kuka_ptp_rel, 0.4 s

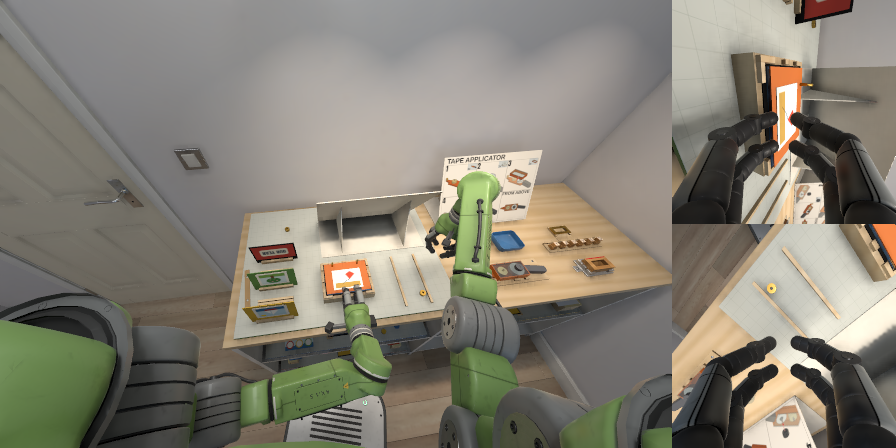R joints 9 -2 79 33 57 -143 -15, 541 -271 176, 0 0 -100, 46 89 0, 15, tips 18 -16 147, 18 15 146, -18 15 146, -18 -15 146. L joints -69 -49 72 60 -33 -98 -59, 394 -1 85, 86 22 -46, 45 9 89, 13, tips 19 14 146, 18 -14 146, -18 -14 146, -18 14 146. Torso joints 789. Base. Head 7 51. Camera 108 9 780, 63 8 -77, 12 -99 0

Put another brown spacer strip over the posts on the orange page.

R: PTP_REL {A1 -0.01, A2 0.06, A3 -0.06, A4 -0.03, A5 -0.02, A6 0.02, A7 -0.01}
R: GRIP(15.8)
L: PTP_REL {A1 11.51, A2 -1.75, A3 6.94, A4 4.38, A5 17.12, A6 -6.97, A7 4.41}
L: GRIP(14.5)
